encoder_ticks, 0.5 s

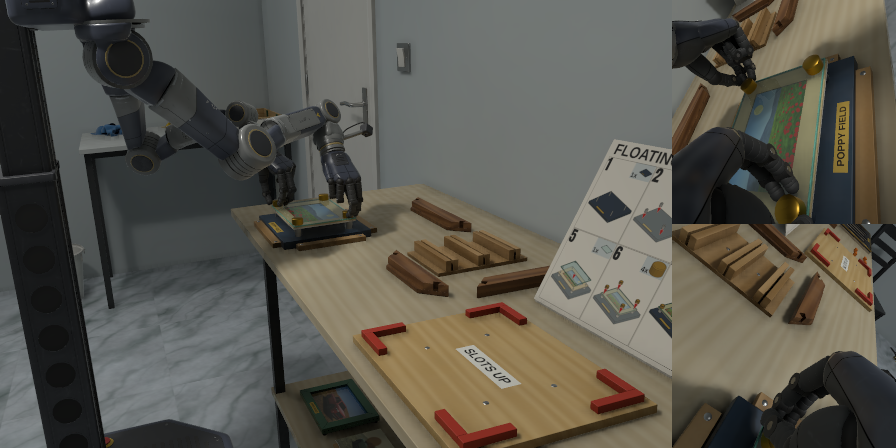R joints -11 52 -38 48 -3 -114 120, 553 -99 61, 0 -1 -100, 1 -100 1, 0, tips 29 52 118, 24 57 124, 7 60 125, -10 43 56, -22 42 51. L joints 60 29 -83 104 47 -72 -27, 427 87 61, 0 0 -100, -54 84 0, 21, tips 22 -29 124, 24 -65 125, 6 -67 125, -10 -42 56, -22 -42 51. Torso joints 635. Base. Camera 47 -1469 463, 31 91 -28, 94 -34 -5
1918,2638,1620,2593,2012,751,3416,0,29,52,118,24,57,124,7,60,125,-10,43,56,-22,42,51,2730,2382,1106,3229,2579,1227,1746,21,22,-29,124,24,-65,125,6,-67,125,-10,-42,56,-22,-42,51,635,0,0,2048

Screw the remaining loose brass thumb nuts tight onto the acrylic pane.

1915,2635,1619,2597,2016,751,3416,0,17,50,119,22,50,123,6,49,122,-11,43,55,-22,42,51,2747,2354,1093,3251,2517,1229,1806,20,22,-31,123,24,-64,125,6,-66,125,-10,-42,56,-22,-42,51,635,0,0,2048
